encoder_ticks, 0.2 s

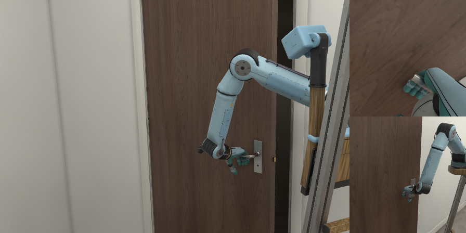R joints -52 58 -11 106 123 -61 -30, 661 132 952, 10 -43 -90, 48 -77 42, 45, tips 15 17 124, 21 76 125, 4 78 126, -12 77 122, -28 78 109. Torso joints 790. Camera -830 1043 1576, 90 -37 -21, -39 -92 -4
1456,2711,1923,3254,3450,1351,1711,45,15,17,124,21,76,125,4,78,126,-12,77,122,-28,78,109,790

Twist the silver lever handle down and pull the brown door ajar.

1401,2714,1939,3200,3499,1293,1795,45,15,17,124,21,76,125,4,79,126,-12,77,122,-28,78,109,790
